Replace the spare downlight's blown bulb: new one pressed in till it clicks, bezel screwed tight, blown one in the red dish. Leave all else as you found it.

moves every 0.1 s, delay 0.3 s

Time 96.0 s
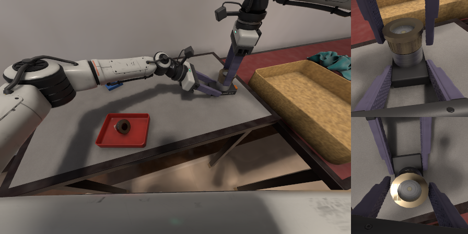C553 R551575355500600500500500600074e596510294 L546587355588547508509500400066e429541304

R500500500500449500500e500501500
R500500500500449500500
R499499500500449500500
R500500500500449500500
R500501500500449500500
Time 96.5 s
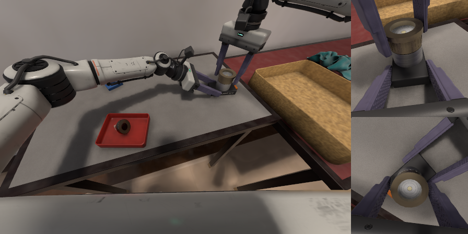C553 R552575355500600500417500556074e596512295 L546587355588547507509500400066e429541304

R500500500500450500500
R500500500501450500500
R500500500500449500500
R500500500500449500500
R500500500500449500500e501502500
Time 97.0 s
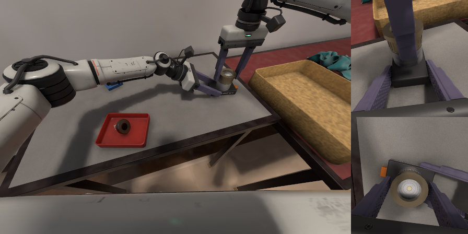C553 R552575355500600500406500465074e597514295 L546587355588547508509500400066e429541304

R501500499500449500500
R500500500500449500500
R500500500500449500500
R500500500500449500500
R500500500499450500500
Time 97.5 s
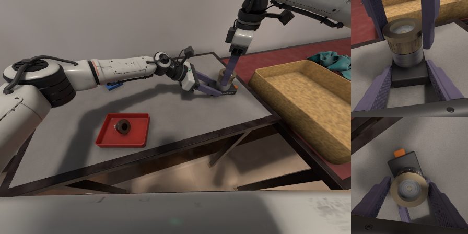C553 R552575355500600500476500403074e597516296 L546587355588547508509500400066e429541304

R500500500499451500500e498499501
R500500500500458500500
R500500500501467500500
R500500500500482500500
R500500500500494500500
